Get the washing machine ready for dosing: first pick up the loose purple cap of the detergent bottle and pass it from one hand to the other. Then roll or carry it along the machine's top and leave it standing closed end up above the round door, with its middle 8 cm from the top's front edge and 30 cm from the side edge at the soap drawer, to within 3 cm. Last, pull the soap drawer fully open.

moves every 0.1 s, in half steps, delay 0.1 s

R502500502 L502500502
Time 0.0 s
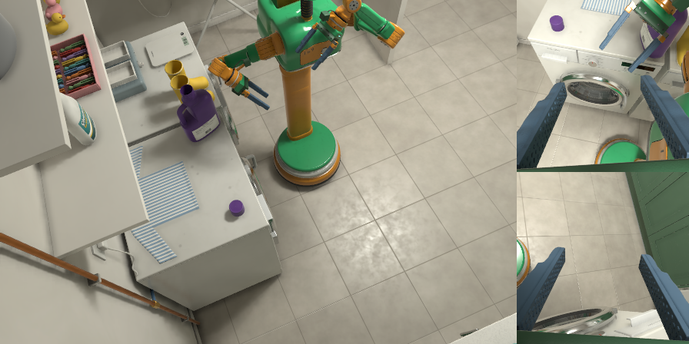C563 R475831489571567477507461408080e430828538 L513789501433563462442488581080e589787518

R502494502 L501494504
R502480502e500482500 L501480504e498480500
R501464504e500464502 L502464502e500464500
R501454504e500456500 L502456502e500456500
R501454504e498456498 L501454504e498456500
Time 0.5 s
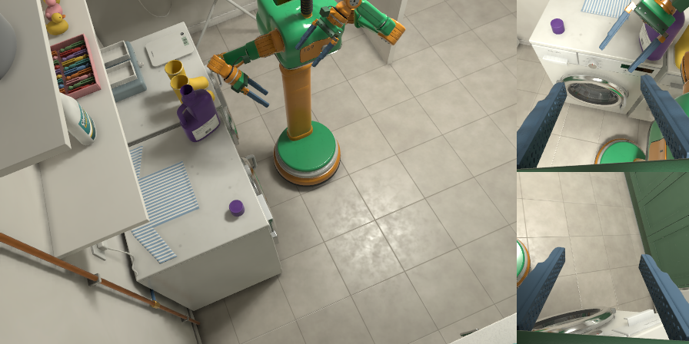C563 R475827489571567477507461408080e429824537 L513785501433563462442487581080e589783519

R502460502e500460500 L501460504e498460500
R502474502e503472505 L502474502e502472498
L502492502
hold
R500500502
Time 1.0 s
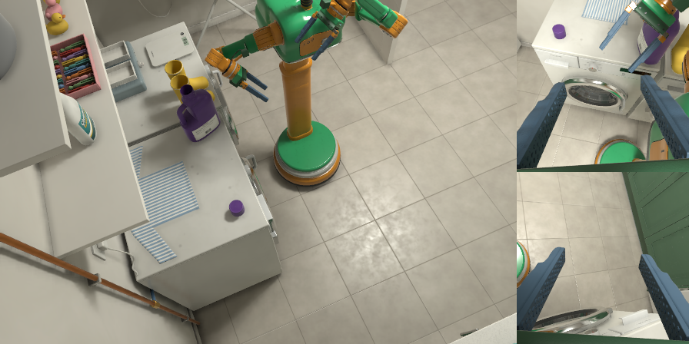C563 R475818489571567477507461408080e430815538 L513777501433563462442487581080e589774518

hold
hold
hold
R504498501500502498500
R507498495503504496500
R510500487505506493500e502506486
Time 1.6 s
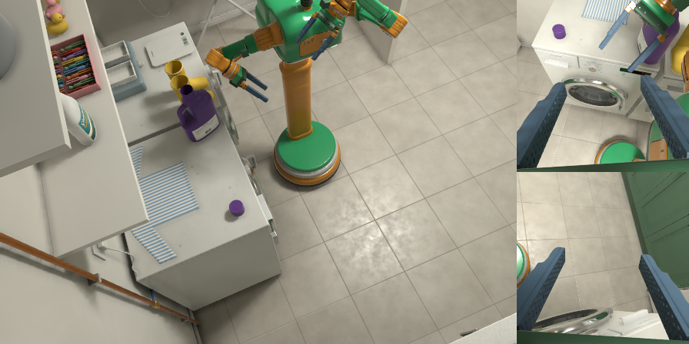C563 R475818489571566477505462408080e430815538 L513777501433563462442487581080e589774518

R513500480508508489500e505512480
R518500474512510486500e505512477
R521500469514512484500e506512473
R525500465517514482500e509514467
R528502460521516481500e509514465
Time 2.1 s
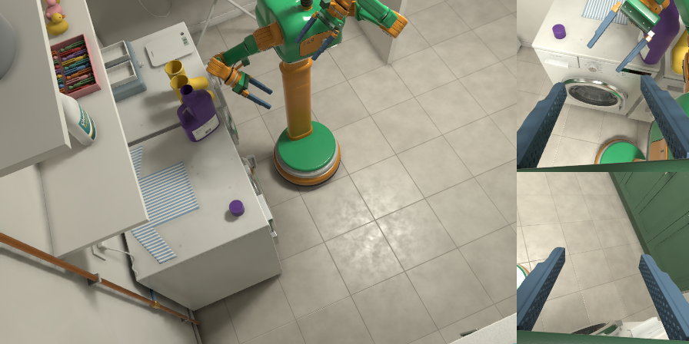C563 R479819481577559478494472404080e431818532 L513777501433563462442488581080e589774518

R533506454525516481500e510512461
R537508451527518484500e512510457
R542510447528520486500e514510456
R544514446532522488500e515506452
R546520444534522491500e517504450
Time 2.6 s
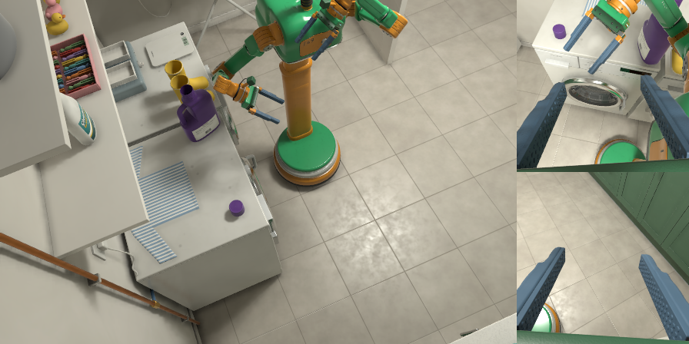C563 R488821469583553480479497402080e433820521 L513777501433563462442488581080e589774519

R547526442533524495500e517500450
R545530442534526501500e517494450
R540536443532530504500e517488454
R534542442531532508500e516484456
R522544443527534512500e514480458
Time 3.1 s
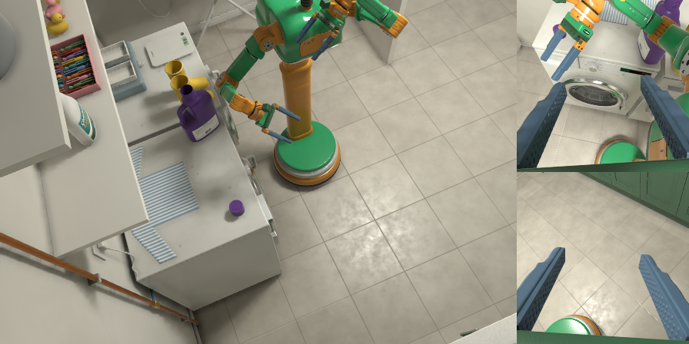C563 R500829453580558481459529413080e438818507 L513777501433563461442488581080e589774519

R511548439524540518500e512476459
R497548437520542519500e509472465
R481548435515544520500e508468469
R465546434509546523500e504464474
R449542434503548525500e501464478
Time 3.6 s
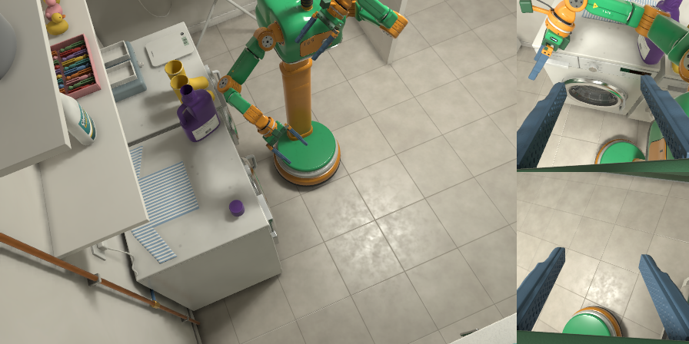C563 R500844434558576471425536444080e441812496 L513777501433563462442488581080e589774518

R435534434499548522500e501466482
R422524438495548522500e500468486
R411516441493548521500e497468492
R405508446489544519500e497470492
R402500450487542518500e497472495
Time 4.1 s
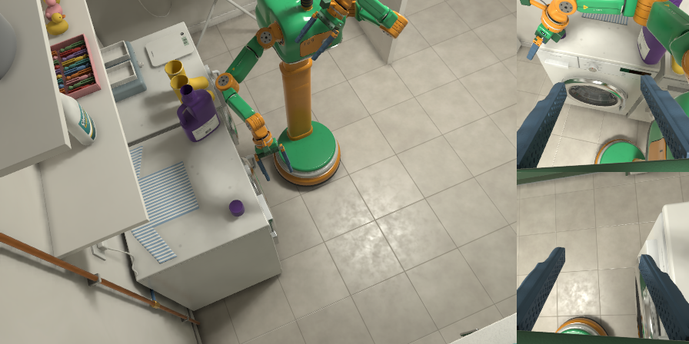C563 R483851418528584453405520478080e441803491 L513777501433563462442487581080e589774518

R403494458486540516500e496478497
R406490465486536514500e496478499
R411488473486532514500e496480499
R416484478486528512500e496484501
R428484484486524510500e495488503
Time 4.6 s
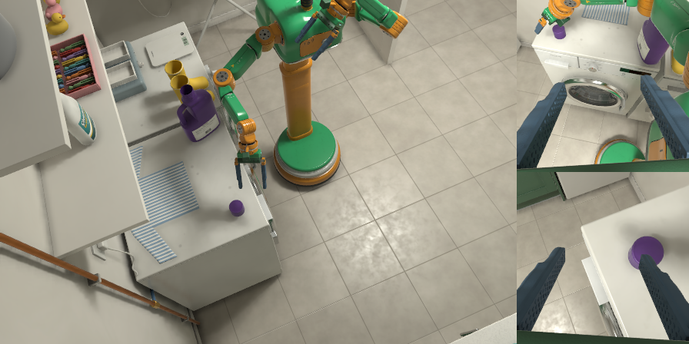C563 R455850406496579438401505513080e440796491 L513777501433563462442487581080e589774519

R439484489489520509500e498492500
R449486493491516507500e498494502
R462488497493512505500e498492502
R476492499495508503500
R490494501
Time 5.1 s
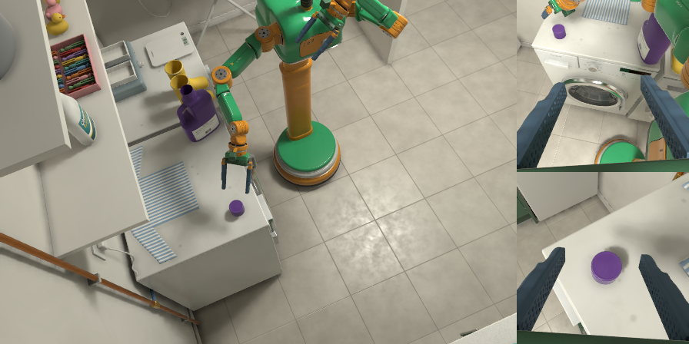C563 R441846403482573434404501527080e438793492 L513777501433563462442487581080e589774519

hold
R499498504
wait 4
R503498505
R505498507
hold
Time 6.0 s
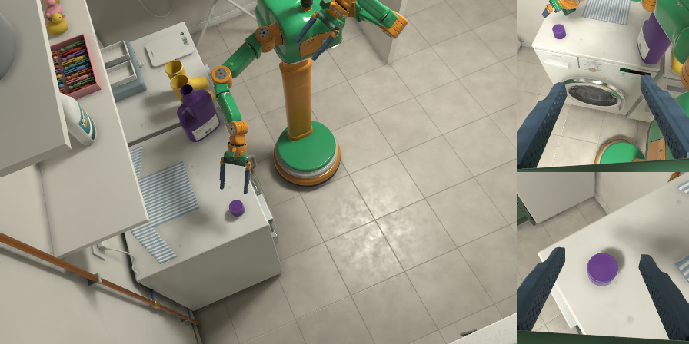C563 R440846403481572434404500528080e438793492 L513777501433563462442487581080e589774519

R501498504
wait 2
R501504504 L501506504
R501518504e502518498 L501520504e500520498
R502534502e503534496 L502536502e500536498
R502546502e505544497 L502546502e500546498
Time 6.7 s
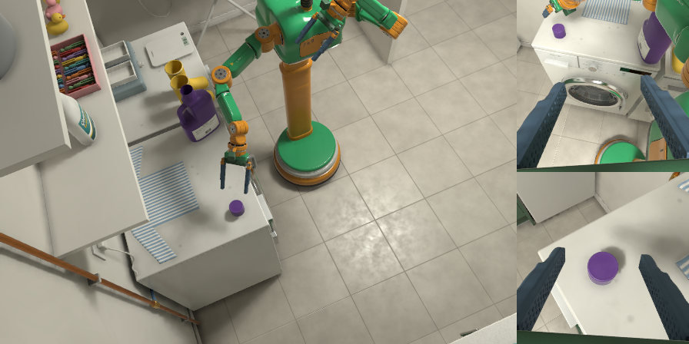C563 R440848404481572434404500528080e438794492 L513779501433563462442487581080e589776518

R502542502e502540498 L502544502e500542500
R501542504e502542498 L501542504e500542500
R501538504e502542498 L501540504e498542500
R501540504e502544498 L501540504e498544500
R501536504e500544498 L501538504e496542499
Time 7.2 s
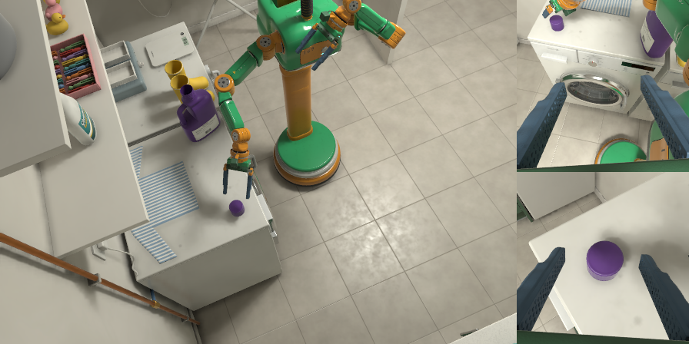C563 R440860404481572434404500528080e438806492 L513791501433563462442487581080e590788518

R501526504e500538500 L501526504e496532499
hold
L501502504
hold
L502502502
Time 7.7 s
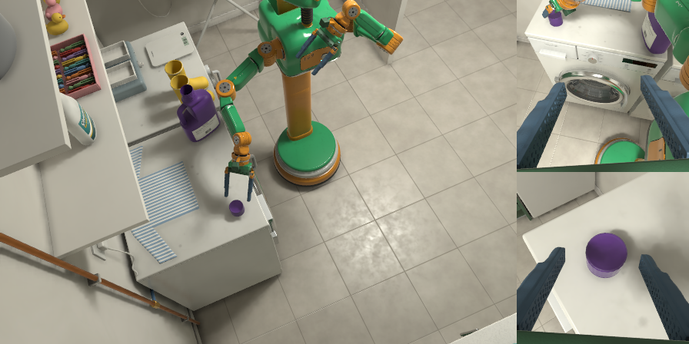C563 R440866404481572434404500528080e438813492 L513796501433563462442487581080e589794519

hold
R500504500
R493516493
R488528484498500502500
R489536480
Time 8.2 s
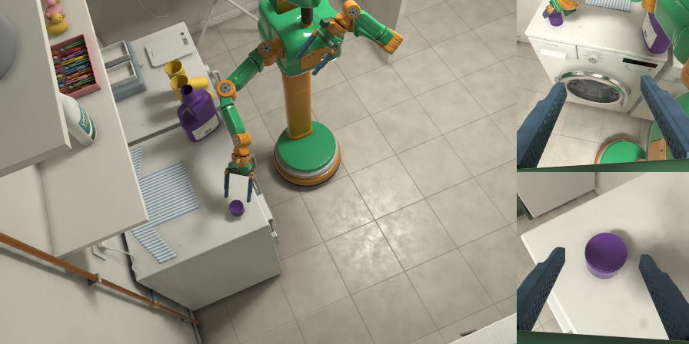C563 R440867403481572434404500528080e439813492 L513796501433563462442487581080e589794518

R491540479498500502496
R493538481
R494534485
R496528487
R497520490
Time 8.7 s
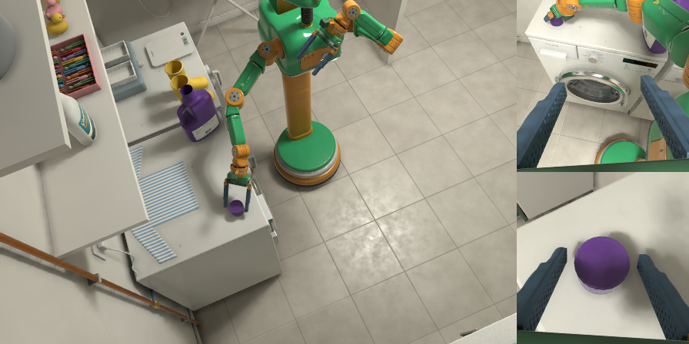C563 R437878397480572433404500528076e446819486 L513796501433563462442487581080e589794518

R501510496
hold
R501498504500502500497
R501498504500502500496
R501498504500500500496
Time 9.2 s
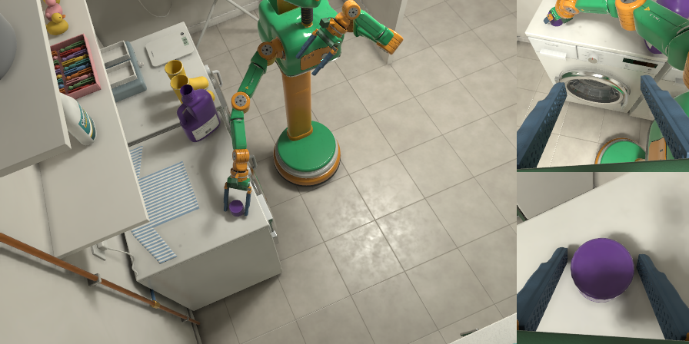C563 R436881395480572433404500528073e451821484 L513796501433563462442487581080e589794518

hold
R501498506500500500496
hold
R503496505498500500496
hold
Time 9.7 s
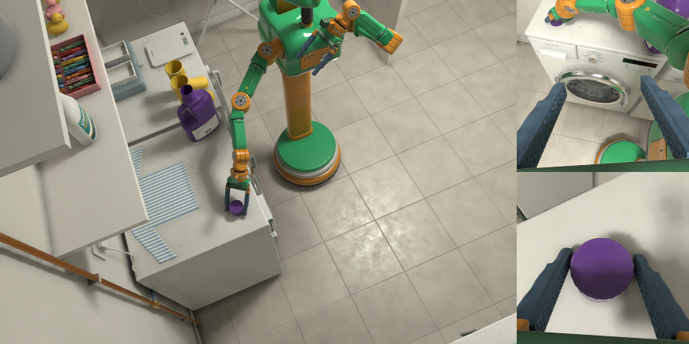C563 R436881395480572433404500528065e451821484 L513796501433563462442487581080e589794518

R501498504500500502496
hold
R501498504500500500496
hold
R501498504500500500496
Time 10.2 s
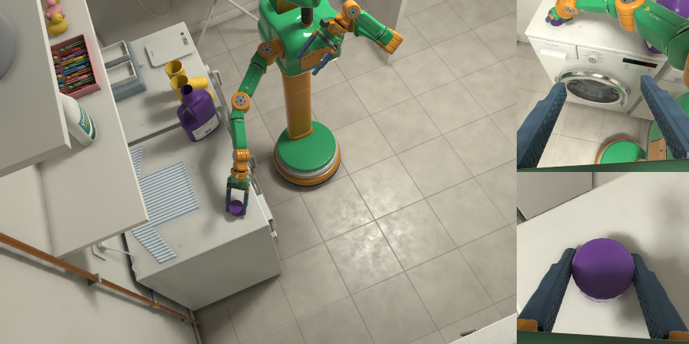C563 R436881395480571433404500528057e451821484 L513796501433563462442487581080e589794518

hold
hold
R503476507
R505452507500498500500
R520438515500492500500
R541440526500486500500
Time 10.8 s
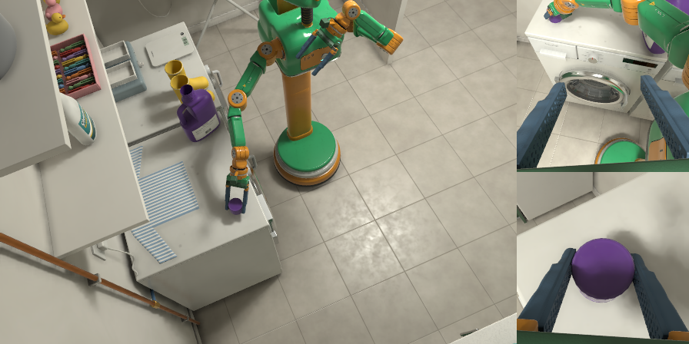C563 R437875395481572433404500527057e448819485 L513797500433563462442487581080e589794518

R569462540500476498500
R592486549500466498500 L504504503
R601502555502460498500 L510524499498496502500
R605506557502460498500 L521548497494492501500
R605506557502460498500 L529566492492490503500
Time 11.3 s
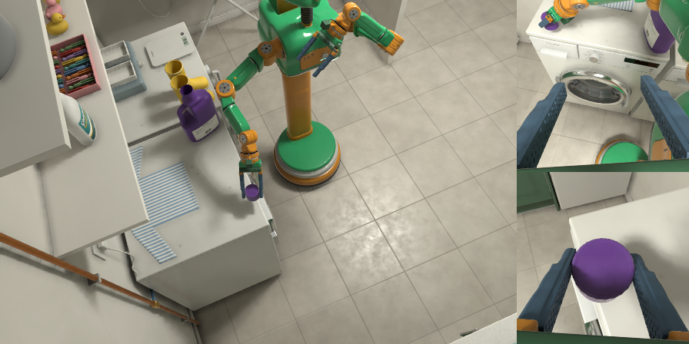C563 R457868406498571430400499501057e438814493 L514800500433562460441488580080e591796519

R605506557502460498500 L536578491492490503500
R605504557502460498500 L538588489493488503500
R597504554502462498500 L532572490496490501500
R561504537502474498500 L517536496
hold
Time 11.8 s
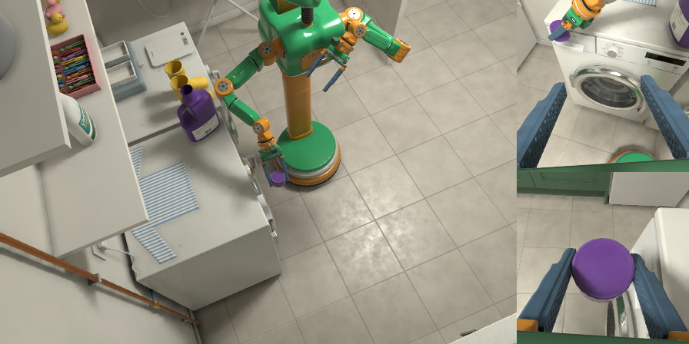C563 R483869419521572433405499468057e436814495 L522819497435557450434491575080e601815526

R503502505
Re503494494
hold
hold
hold
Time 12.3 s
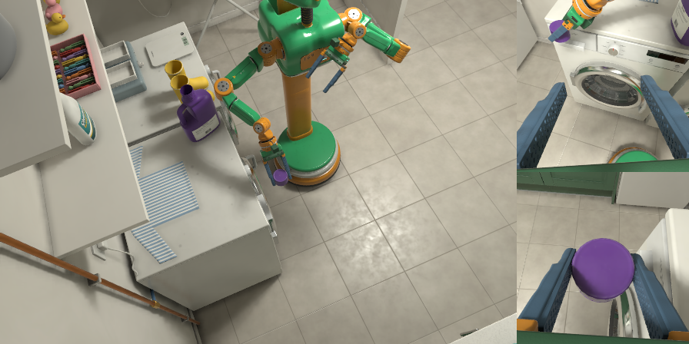C563 R484869419523572435406499466057e436813495 L522820497436558450434491575080e601816526

hold
L499500504
hold
R500498502
hold
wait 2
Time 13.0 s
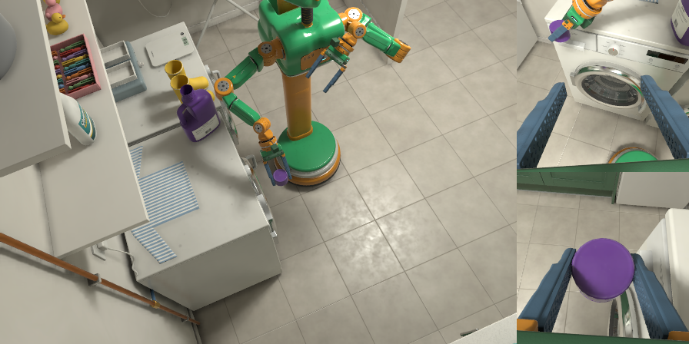C563 R484869419523572435406500466057e436813495 L522820497436558450434491575080e601816526

R518500513500494500500 L522510489498498500500
R539500524500486500500 L544518474496496501500
R556500532500480500500 L564526463496494501500
R565502538500474500500 L573530456496492501500
R574506545500470498500 L580538451494492501500
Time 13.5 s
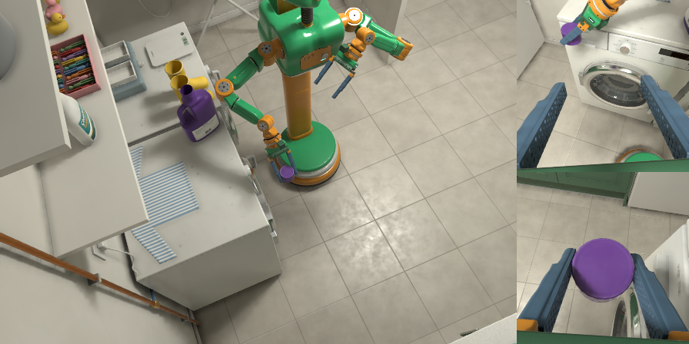C563 R492869424530572437410499456057e436813494 L532824490436556447432492573080e606822534

R580510550500468498500 L582546451494490501500
R583518554500466498500 L577560456492488501500
R581528558502466498500 L568574465492486501500
R578536560502464498500e532516476 L553590479492484501500
R574544559500464500500e534518476 L540598491490482501500
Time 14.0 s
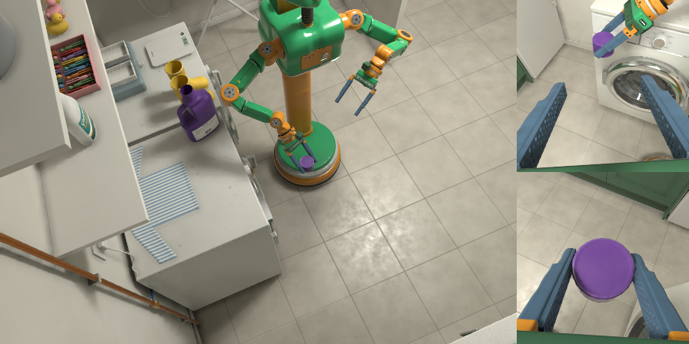C563 R512874435546572447425500434057e441816490 L550837479439551439427494568080e610832552

R571550558500466500500e535524479 L526602502490484503500
R567556558502468498500e539532481 L515604508490484503500
R563558555500470498500e541534484 L508606515492484501500
R559560555500470500500 L501604520492486501500
R555560554500470500500 L499600520492486501500
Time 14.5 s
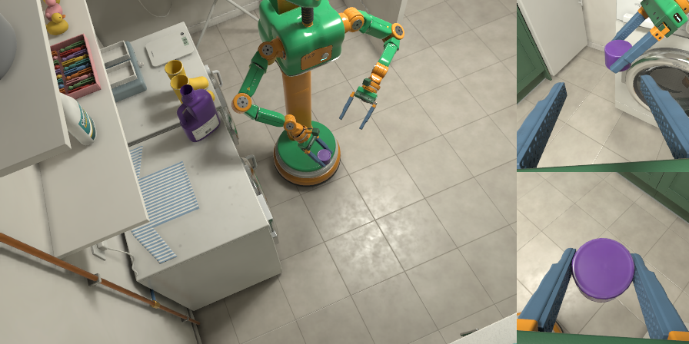C563 R533889451561572465451500413057e451824485 L556867479448542425417498556080e607840570

R552558550500472500500 L499596520493488503500
R546552545500476500500 L499590518493490503500
R541546540500478500500 L502582514494488501500
R533542535500480500500 L504570513494490501500
R530534531500484500500 L502560512496492501500
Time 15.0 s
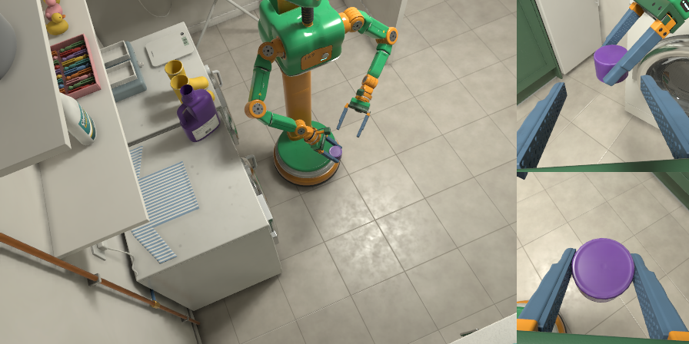C563 R545903462567572479471500404057e463832483 L556890483455535418412500548080e602846573

R525530526500486500500 L503552510498494500500
R519524521500488500500 L501542510498494500500
R510512514 L499522506
L497508504
hold
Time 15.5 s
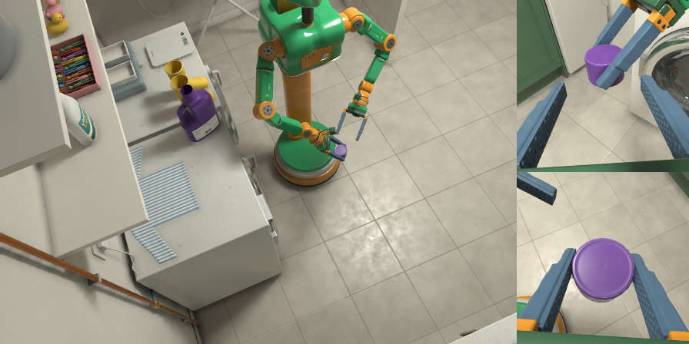C563 R552910468569572487482500402057e471835483 L557902485460531414409501542080e600848569

hold
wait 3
R498500500
hold
hold
hold
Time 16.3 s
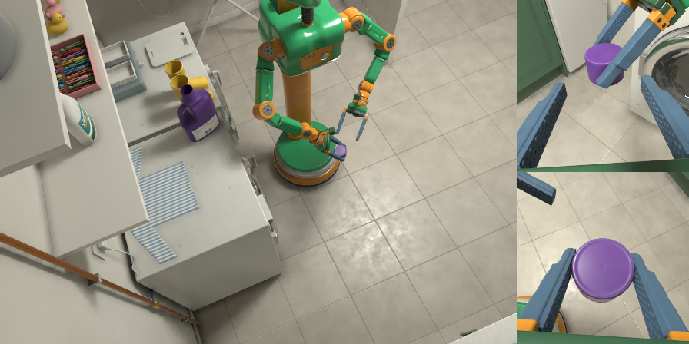C563 R552910467569572487482500402057e471835483 L557902485460532414409500542080e600848569

R499502504 L500500502
R499506504e502506500 L500506502e500506498
R498512502e500512500 L500512502e500514498
R498518500e500518498 L498518500e500520500
R500524502e502526498 L498524500e500526500
R500532502e502532500 L498532502e500532500
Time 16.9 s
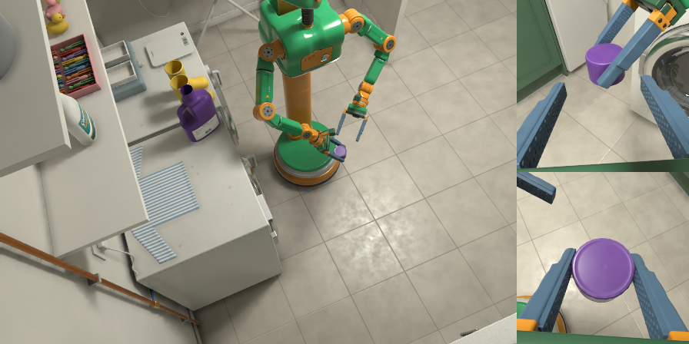C563 R552912467569572487482500402057e471838483 L557904485460532414409500542080e600851569

R500538502e502538500 L500538502e500538498
R500542502e502542500 L500544502e500542498
R498548502e504546501 L500548500e499546496
R498552502e504548503 L500550500e497546493
R500546502e504544501 L500548502e499542496
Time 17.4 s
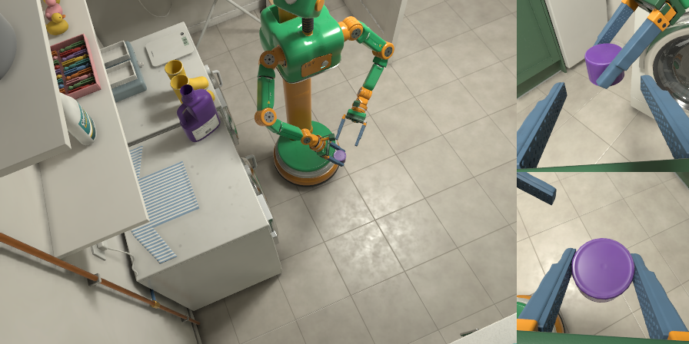C563 R552924468569572487482500402057e471849483 L557915485460532414409501542080e599861568

R500540502e502540498 L498542502e500542498
R500542502e502542500 L498542502e500542500
R498542500e502542500 L500542502e500542500
R500538500e500540498 L500540502e500540500
R500538502e500540498 L500538500e500540500
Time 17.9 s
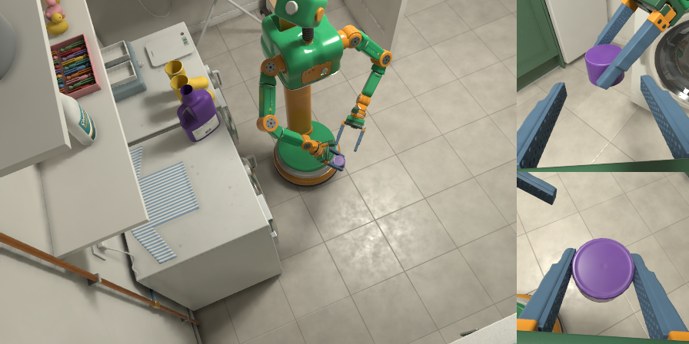C563 R552936468569572488482500402057e472860483 L557928485460532414409500542080e599873568

R500542502e502542500 L500542502e500542498
R498542502e500542500 L498542502e500542498
R498538502e500538498 L498538500e500540500
R500540502e502540500 L500540500e500542500
R500540502e502542500 L500542502e500542500
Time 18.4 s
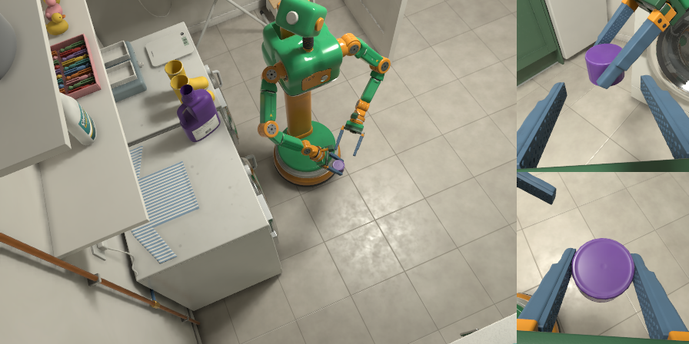C563 R552947468569572487482500402057e471871483 L557939485460532414409501542080e599884568

R500540502e500542500 L500542502e500542500
R498540502e500540498 L500540502e502540500
R498542500e502542498 L500542502e500542498
R500542500e502542500 L498542500e500542498
R500540502e502540500 L498540500e500542500
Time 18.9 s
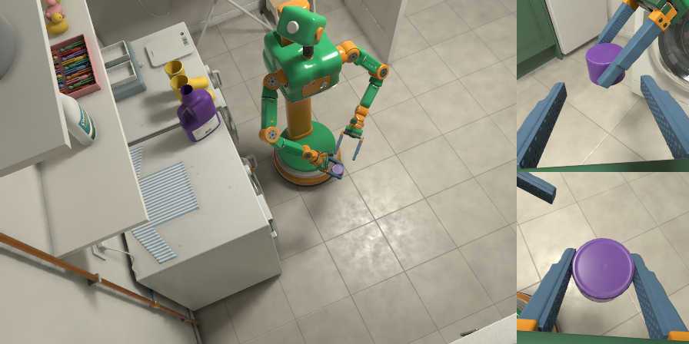C563 R551958468569572487482500402057e471883483 L557950485460532414409500542080e599895568

R500540502e500540500 L500540502e500542500
R500542502e502542500 L500542502e500542500
R500542502e502542500 L500542500e500542498
R498540502e500540500 L498540500e500542500
R498538500e500540498 L500538502e502540500
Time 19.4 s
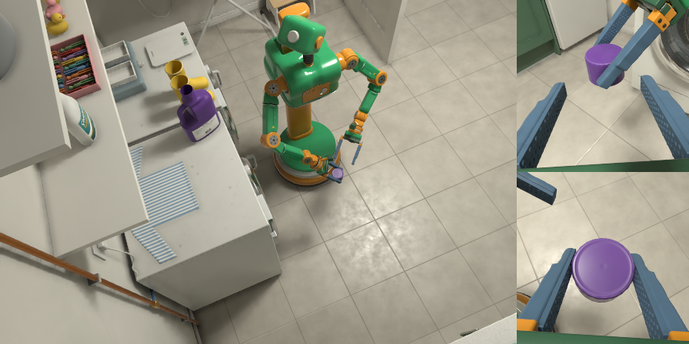C563 R552968468569572487482500402057e472894483 L557960485460532414409500542080e599907568

R500540500e502540498 L500540502e500542500
R500544502e502542500 L500544500e498542498
R500542502e500542500 L498542500e500542498
R500540502e500542500 L498540502e502542500
R498542500e502542500 L500544502e500542500
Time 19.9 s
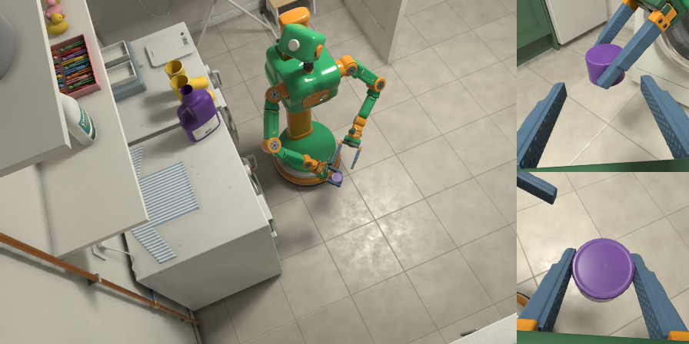C563 R552979468569572487482500402057e472905483 L557971485460532414409500542080e599918568

R498540500e500540500 L500540500e500540500
R500540502e502540500 L500540500e500540500
R500540502e502540500 L500540502e500540500
R500538502e500538498 L500538502e500538500
R500540502e500540500 L500540502e500540500
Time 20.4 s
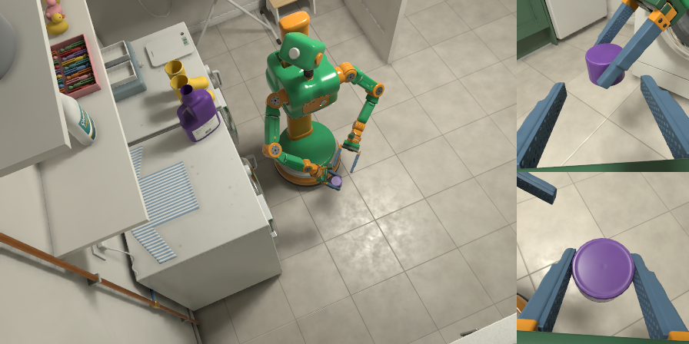C563 R552991468569572487482500402057e472916483 L557982485460532414409500542080e599929568

R500540500e500540500 L498540500e500542500
R500540500e500540498 L498540500e500542500
R498540502e500542498 L500542500e500542500
R500538502e500540500 L500540502e502540500
R500534500e498538498 L500534502e502538502
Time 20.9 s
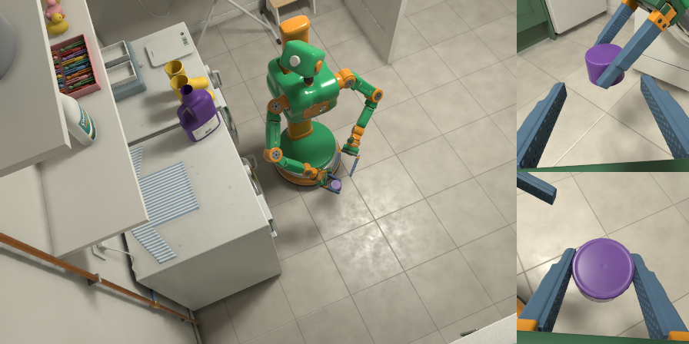C563 R552999468569572487482500402057e471927483 L557994485460532414409500542080e599940568

R500528500e496532497 L500526500e503536507
R498522502e498526498 L500522500e501528504
R500516502e500516498 L500514502e500516500
L500508502e500508498
hold
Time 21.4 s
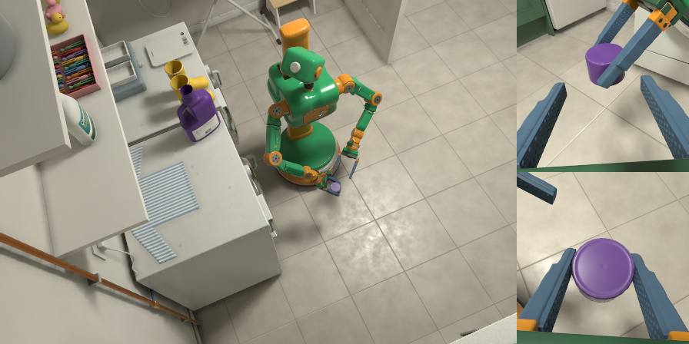C563 R552999468569572487482500402057e471935483 L557999485460532414409500542080e600948569

hold
hold
R498504502 L498502500
R498508502e502508500 L498508500e498508498
R500516500e502516500 L500516500e500516500
R500524500e502526500 L500524502e500524500
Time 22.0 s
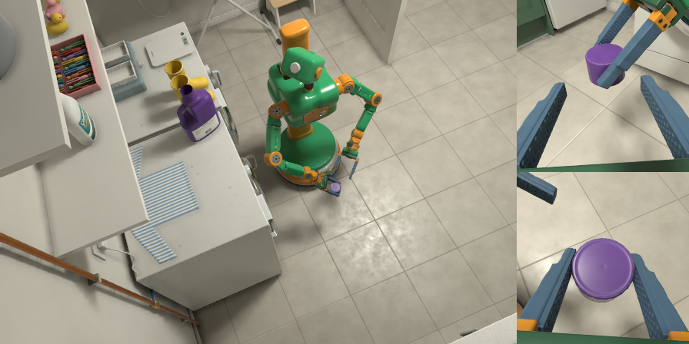C563 R552999468569572487482500402057e471936483 L557999485460532414409500542080e600949569

R500532502e500532500 L500532502e502532500
R500540502e500540500 L500540500e500540500
R500546500e502544500 L500546500e498544498
R500552500e506548503 L500552500e497546493
R500550502e504546503 L500550500e497544493
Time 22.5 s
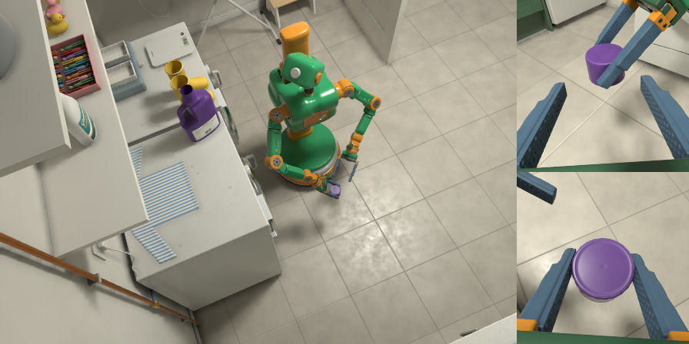C563 R552999468569572487482500402057e471945483 L557999485460532414409500542080e599958568

R500542500e502542500 L498544502e498542498
R500538500e500538500 L500540502e500540500
R500538500e500538498 L500538500e502540500
R500542500e500542500 L500542500e500542500
R498542502e500542500 L500542500e500542500
